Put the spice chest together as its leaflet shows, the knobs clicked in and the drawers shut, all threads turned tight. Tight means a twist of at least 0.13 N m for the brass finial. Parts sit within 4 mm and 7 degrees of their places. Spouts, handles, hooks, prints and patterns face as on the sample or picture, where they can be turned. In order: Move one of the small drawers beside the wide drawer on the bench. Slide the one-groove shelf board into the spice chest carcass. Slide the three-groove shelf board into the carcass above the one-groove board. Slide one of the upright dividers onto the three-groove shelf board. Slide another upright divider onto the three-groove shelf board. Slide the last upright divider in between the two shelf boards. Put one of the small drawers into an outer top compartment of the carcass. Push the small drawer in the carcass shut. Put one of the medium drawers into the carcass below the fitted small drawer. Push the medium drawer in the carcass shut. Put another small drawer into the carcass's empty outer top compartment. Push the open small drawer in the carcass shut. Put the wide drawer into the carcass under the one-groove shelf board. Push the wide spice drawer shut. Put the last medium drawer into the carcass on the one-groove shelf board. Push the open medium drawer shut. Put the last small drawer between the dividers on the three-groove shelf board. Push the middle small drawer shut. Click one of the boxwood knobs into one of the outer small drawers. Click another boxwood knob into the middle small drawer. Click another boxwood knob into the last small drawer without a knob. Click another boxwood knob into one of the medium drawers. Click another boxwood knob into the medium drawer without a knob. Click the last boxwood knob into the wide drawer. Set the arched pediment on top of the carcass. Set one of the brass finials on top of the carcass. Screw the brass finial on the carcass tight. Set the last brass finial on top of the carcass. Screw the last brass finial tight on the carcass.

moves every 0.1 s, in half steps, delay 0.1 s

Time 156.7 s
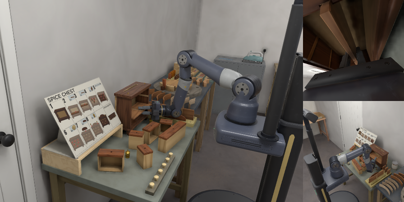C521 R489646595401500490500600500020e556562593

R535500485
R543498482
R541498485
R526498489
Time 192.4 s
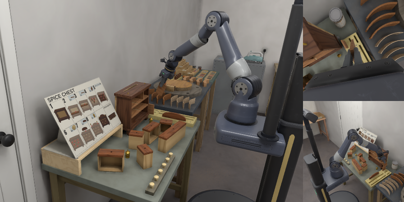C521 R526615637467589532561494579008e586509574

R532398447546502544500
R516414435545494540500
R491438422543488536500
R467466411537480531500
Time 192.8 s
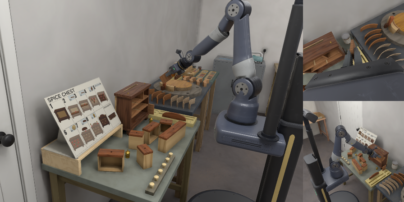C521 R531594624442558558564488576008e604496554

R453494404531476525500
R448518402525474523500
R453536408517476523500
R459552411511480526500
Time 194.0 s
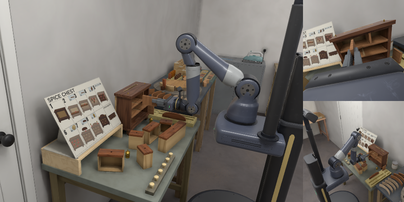C521 R509621575407501538538500593008e548537557

R486498506
R494496504
R498498502
hold
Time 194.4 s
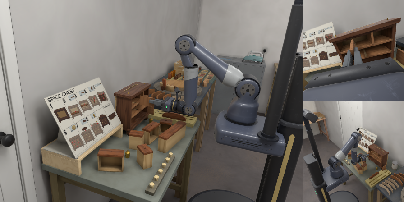C521 R506621575407499537537500593008e547538557

R500500502
hold
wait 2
R494498504
R488496506498502502500
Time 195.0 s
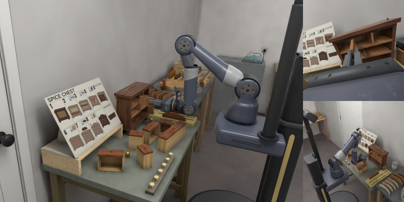C521 R505622576407499538538500593008e547538557

R486496508
R488498506500500500500
R488498506
R488498506
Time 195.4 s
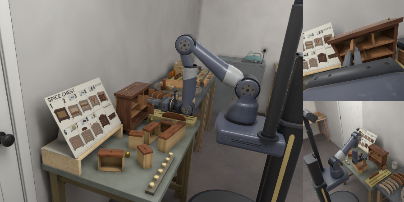C521 R503621577407499538538500593008e547538558

R492498504
hold
hold
R474498513
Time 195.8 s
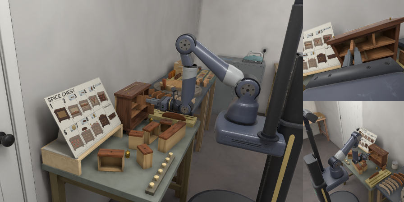C521 R501621578407499538538500593008e547537558

R451498522
R437498528
R431498530
R435498528
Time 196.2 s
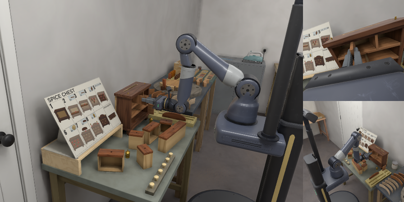C521 R493621581407499538538500593008e548537558

R449498522
R463498517
R476498511
R486498506
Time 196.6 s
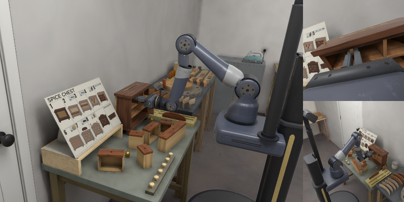C521 R482621585407499538538500593008e548538559

hold
hold
R496498504
R500498502500500500513
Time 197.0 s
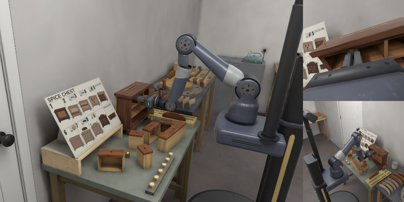C521 R482621585407499538538500593008e548538559

hold
R502498500
hold
hold
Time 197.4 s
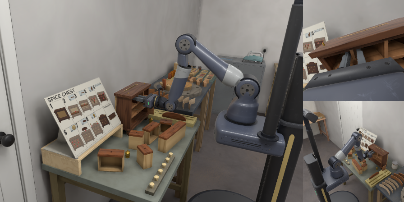C521 R482621586407499538538500593021e548538559

hold
R506500498
R524500491
R542500487496502500500
R550500494480504499500
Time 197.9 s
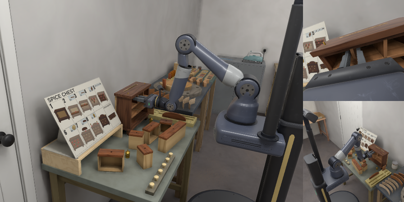C521 R484621585407499538538500593021e548538559

R548504506464508497500
R543506520450514498500
R533508529444518498500
R529506531442520500500
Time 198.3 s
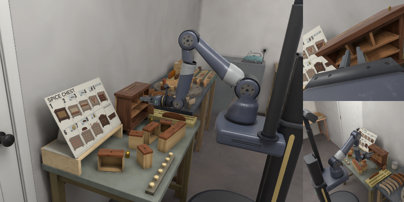C521 R493622586410511542544522587021e552531559

R529506529440524502500
R529506529440526502500
R527506527442526504500
R529504527444530508500
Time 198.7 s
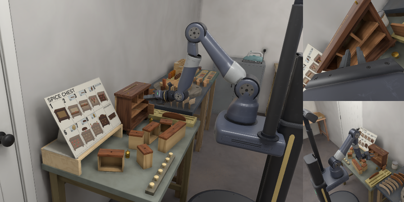C521 R499624592418531547556556561021e560522560

R529504527446532508500
R527504525446532508500
R527504525446534510500
R527504525448536512500
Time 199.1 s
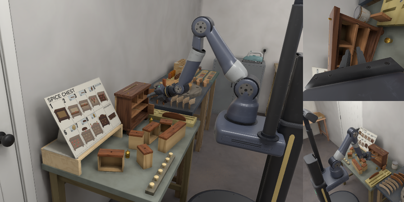C521 R505625598427547549562577519021e567516561

R527504525450538512500
R525504523452538510500
R527502523452538508500
R535502529454536500500
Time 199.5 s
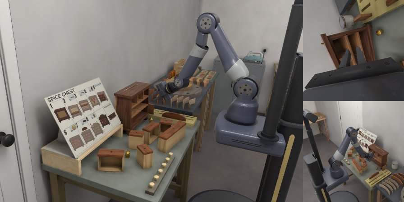C521 R511626604436560547553579471021e573511562

R545502540454534492500
R554504546455526480500
R558504548457520474500
R546500554455526484500
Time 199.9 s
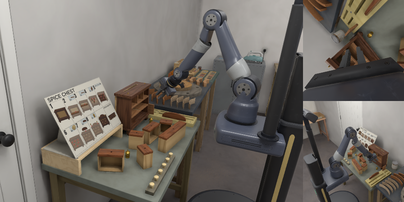C521 R519627612451579537546559434021e582508565

R528502561454534498503
R506508562457544516500
R492516562465552529500
R484520565469554533500
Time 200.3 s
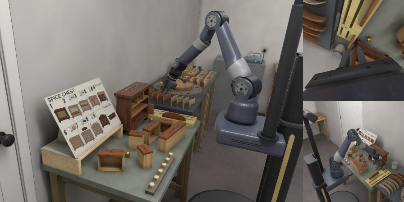C521 R525628625460590519527531409024e585510575

R480520569471556535500
R482518567477552535500
R484518565481548531500
R488514548487534522500
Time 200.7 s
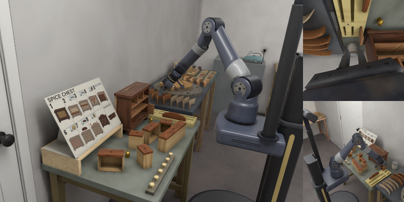C521 R522633640445582520482511402024e585518586

R491510530493522514500
R499504514496510506500
R500498504
hold
